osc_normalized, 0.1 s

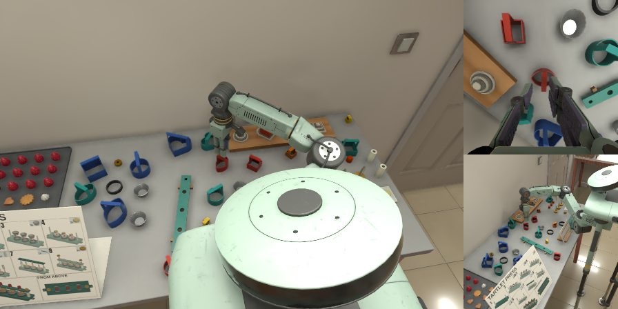R 709 13 103, 0 -1 -100, -74 68 -1, 30. Base. Camera -55 132 969, 64 -13 -76, -18 -98 1

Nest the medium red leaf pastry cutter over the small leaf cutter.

[-0.006, 0.012, -0.015, -0.001, 0.001, -0.008, 0.50, 0.000, 0.000, 0.000]
